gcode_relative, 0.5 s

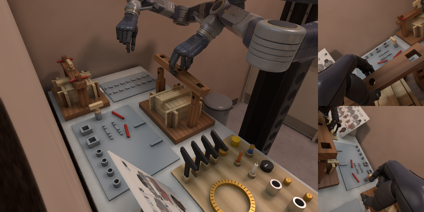R 468 -369 241, 15 15 -98, 68 70 21, 21, tips 15 22 124, 15 72 125, 6 43 74, -10 40 66, -22 39 60. L 390 -123 220, 14 -11 -98, -99 -3 -14, 37, tips 16 -19 124, 24 -71 126, 6 -71 125, -10 -43 56, -22 -42 51. Base. Camera 808 403 549, -43 -68 -59, -85 53 0

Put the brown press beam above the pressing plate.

T1 G91 G1 X0.0 Y0.0 Z0.0 A0.0 B0.0 C0.0 S20.9
T2 G91 G1 X2.2 Y-2.5 Z-14.8 A2.3 B2.4 C-0.9 S21.8
